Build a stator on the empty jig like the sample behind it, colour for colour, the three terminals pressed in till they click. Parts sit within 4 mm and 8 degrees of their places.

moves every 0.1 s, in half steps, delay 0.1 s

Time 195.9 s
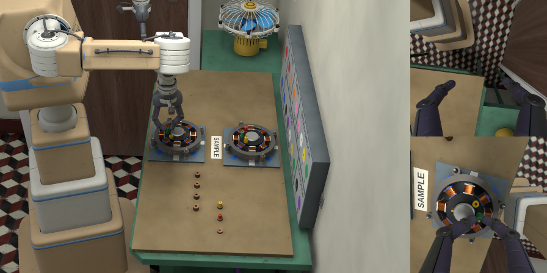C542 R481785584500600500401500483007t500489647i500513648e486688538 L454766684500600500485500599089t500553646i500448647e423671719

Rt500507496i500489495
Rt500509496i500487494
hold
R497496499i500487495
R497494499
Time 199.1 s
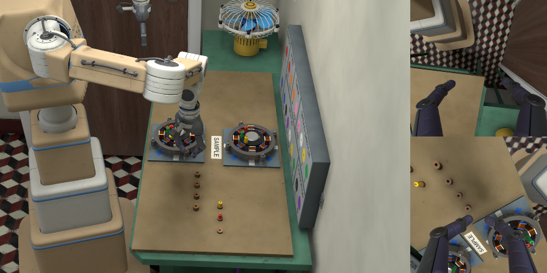C542 R499781548499600500423499564021t500481646i500519647e483685506 L454766684500600500485500599089t500553646i500448647e423672719

R539506418499570498500
R540508419500568500500e484506468
R540510415500568500500e487506473
R542510414499566498500e487510478
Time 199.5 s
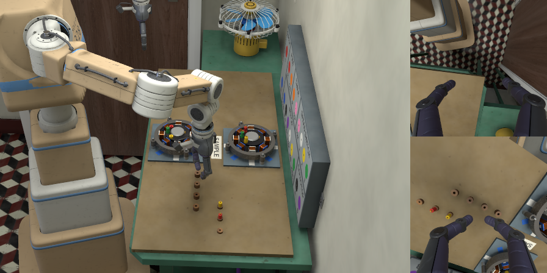C542 R509783529499600500467499594021t500481646i500519647e478686495 L454766683500600500485500599089t500553646i500448647e423671719

R544512413499566498500e491514487
R542516414499560498500e496514496
R536518424499548498500
R527520442499534498500
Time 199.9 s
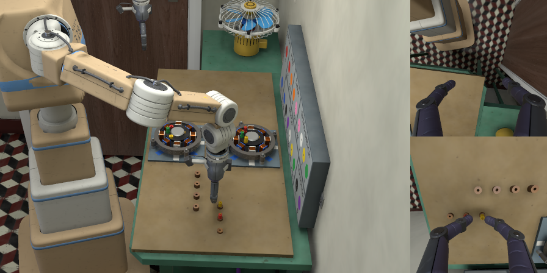C542 R518787510500600501514499599021t500481646i500519647e476689491 L454766683500600500485500599089t500553646i500448647e423671719

R516522465499522498500
R507516483499512498500
R500506496
R498498501
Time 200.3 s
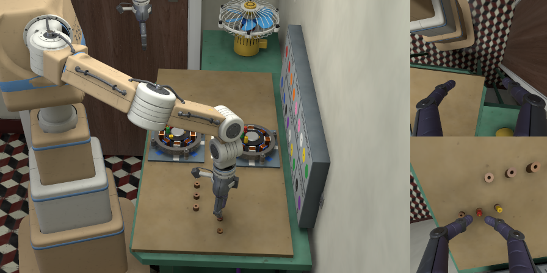C542 R522792503500600501528499596021t500481646i500519647e476693493 L454766683500600500485500599089t500553646i500448647e423671719

hold
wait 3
R496496504
hold
R496496504
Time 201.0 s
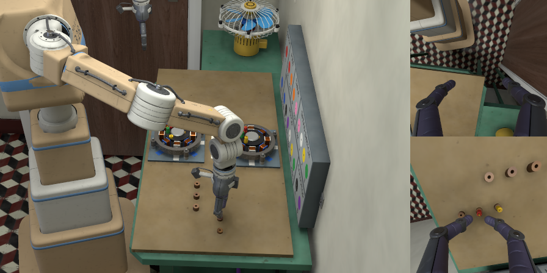C542 R522792503500600500528500596021t500481646i500519647e476693493 L454766683500600500485500599089t500553646i500448647e423671719

hold
hold
R496512502
R495528503
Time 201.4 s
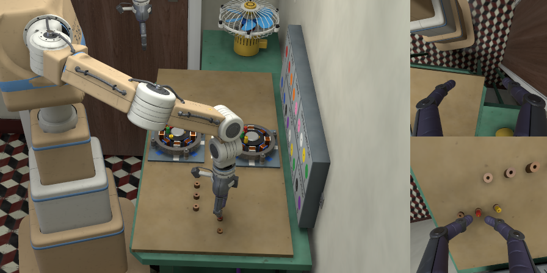C542 R522792504500600500528500596021t500481646i500519647e476693493 L454766683500600500485500599089t500553646i500448647e423671719

R494526501
R496514500
hold
R496498502
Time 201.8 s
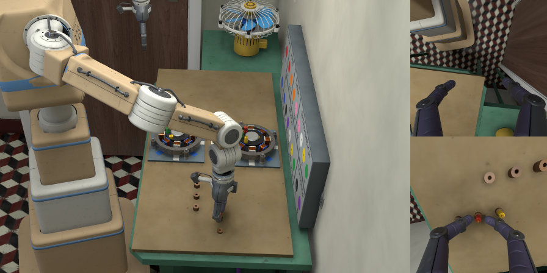C542 R522797504500600500528500596021t500481646i500519647e476696495 L454766683500600500485500599089t500553646i500448647e423671719

hold
hold
Rt500505500i500495500
hold
Rt500505500i500495500
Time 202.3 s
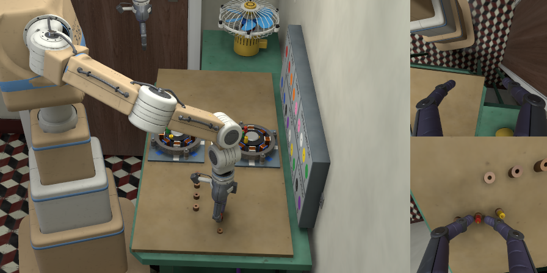C542 R521798504500600500528500596016t500484646i500517647e476697495 L454766683500600500485500599089t500553646i500448647e423671719

Rt500505500i500495500
Rt500505500i500495500
Rt500501500i500498500
Rt500503498i500495498
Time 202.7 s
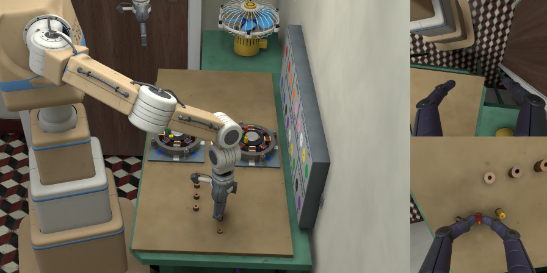C542 R521798504500600500528500596008t500488647i500513647e476697495 L454766683500600500485500599089t500553646i500448647e423671719

R498498501t500507497i500490496
Rt500509496i500487494
hold
R496494500t500509496
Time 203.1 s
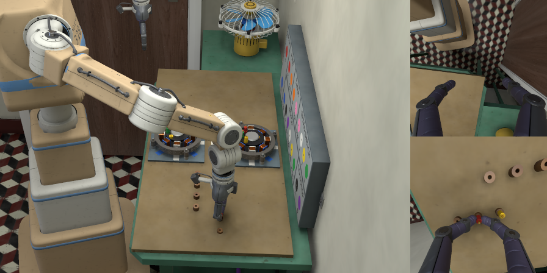C542 R522798504500600500528500596006t500489646i500511646e477697495 L454766683500600500485500599089t500553646i500448647e423671719

R496490500
R496490502
R498492501
hold
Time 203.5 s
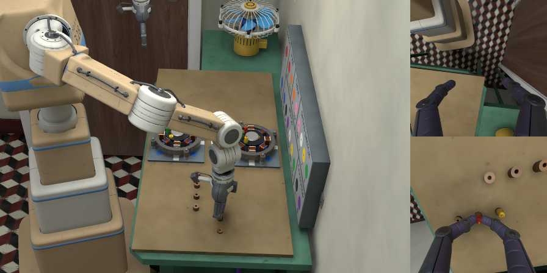C542 R522797504500600500528499596006t500489646i500511646e476696494 L454766683500600500485500599089t500553646i500448647e423671719

hold
hold
R496492502
R496486502
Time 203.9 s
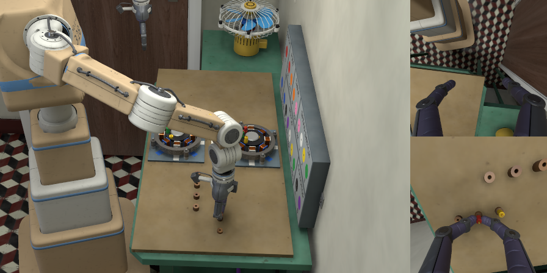C542 R522797504500600500528500596006t500489646i500511646e476696494 L454766683500600500485500599089t500553646i500448647e423671719

R496482502
R495478503
R490468512498496501500
R485460528498490501500
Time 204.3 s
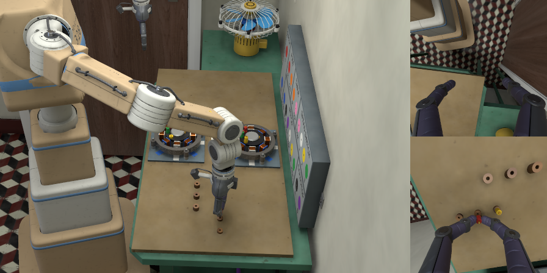C542 R521793504500600500528500596006t500489646i500511646e476694493 L454766683500600500485500599089t500553646i500448647e423671719

R473460554500482500500
R464464576500476500500
R460470585500472500500
R458474590501466502500e515482526
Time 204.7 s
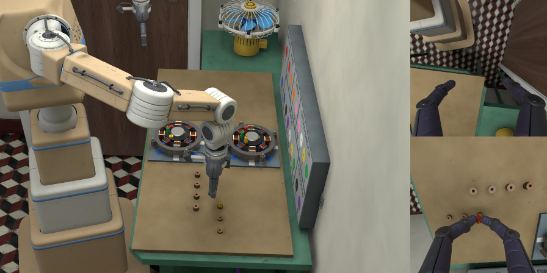C542 R516785517501600500513500599006t500489646i500511646e475690491 L454766683500600500485500599089t500553646i500448647e423671719

R460478585501466502500
R463482581501466502500
R463486577501466502500
R463486577500466500500
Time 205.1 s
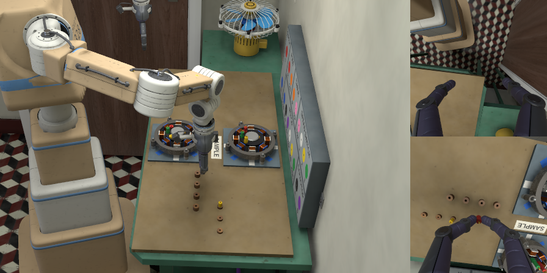C542 R508781536500600500487500599006t500489646i500511646e479687497 L454766683500600500485500599089t500553646i500448647e423671719

R464486576500466500500
R464488576501466502500
R464488576501466502500
R462490580500466500500e518492567
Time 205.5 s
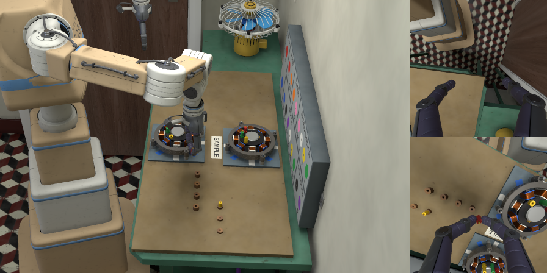C542 R500779553500600500461500592006t500489646i500511646e483686506 L454766684500600500485500599089t500553646i500448647e423671719

R462492580500466500500e516490572
R463492581501466502500e514486580
R459494588501466502500e509486589
R460496589500468500500
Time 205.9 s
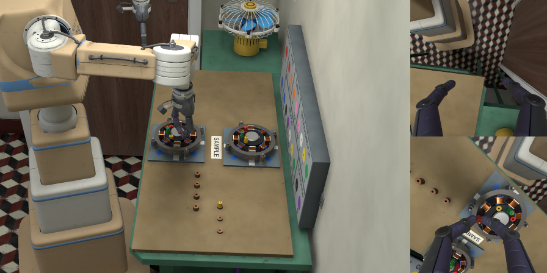C542 R492778571500600500439500579006t500489646i500511646e486684522 L454766684500600500485500599089t500553646i500448647e423672719

R462504580500474500500
R465510569502480499500
R477518543502486499500
R487524522502492499500
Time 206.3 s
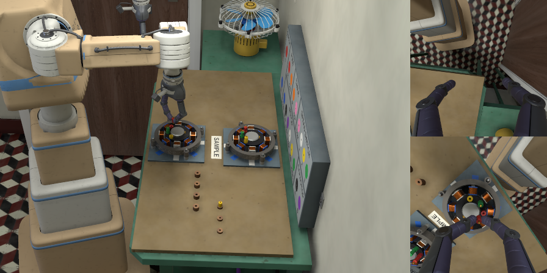C542 R484780588500600500425500566006t500489646i500511646e486685540 L454766684500600500485500599089t500553646i500448647e423671719

R495516507
R498504501500498500500
hold
R498496496
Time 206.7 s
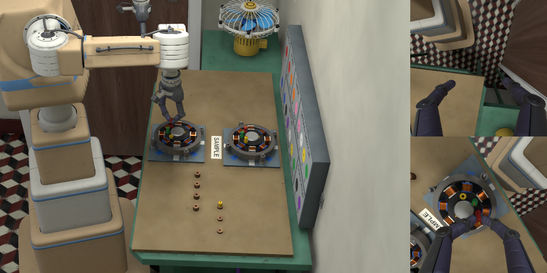C542 R484783590500600499423500564006t500489646i500511646e485687544 L454766684500600500485500599089t500553646i500448647e423671719

R497498495503502501500
R497502490510502502500
R497506486517500503500
R498508487513498503500
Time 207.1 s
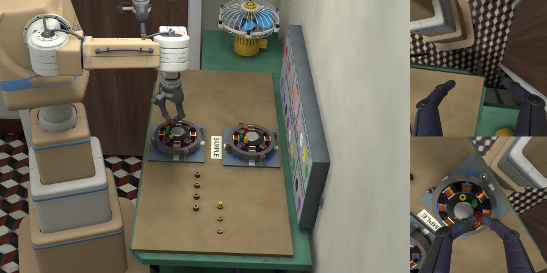C542 R483783589499600504424497565006t500489646i500511646e485688541 L454766684500600500485500599089t500553646i500448647e423671719

R499508494
R497506499
R497502499
hold
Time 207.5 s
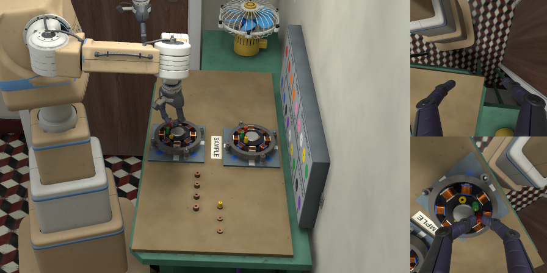C542 R483785589498600508423494564006t500489646i500512646e486690536 L454766684500600500485500599089t500553646i500448647e423671719

hold
hold
hold
R498498496
R499498494
